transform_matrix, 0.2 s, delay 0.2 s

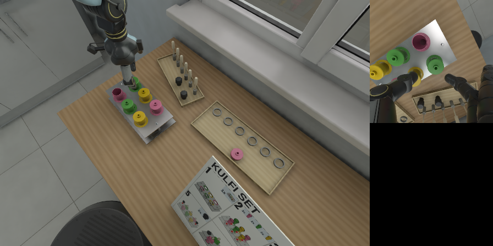R 762 38 142, 0 3 -100, 85 52 1, 58, tips 0 -42 175, 30 114 166, 0 40 177, -30 117 163. Base. Camera 422 -352 689, 39 20 -90, 43 -90 -2
matrix: -0.523 0.852 0.001 0.762 0.852 0.523 0.025 0.038 0.021 0.014 -1.000 0.142; gripper: 0.058; thumb: 0.000 -0.042 0.175; index: 0.030 0.114 0.166; middle: 0.000 0.040 0.177; ring: -0.030 0.117 0.163
base: 0.000 0.000 0.000

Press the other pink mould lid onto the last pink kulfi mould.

matrix: -0.608 0.794 -0.002 0.745 0.794 0.607 0.025 -0.062 0.021 0.013 -1.000 0.142; gripper: 0.059; thumb: 0.000 -0.042 0.176; index: 0.030 0.123 0.158; ring: -0.030 0.124 0.157
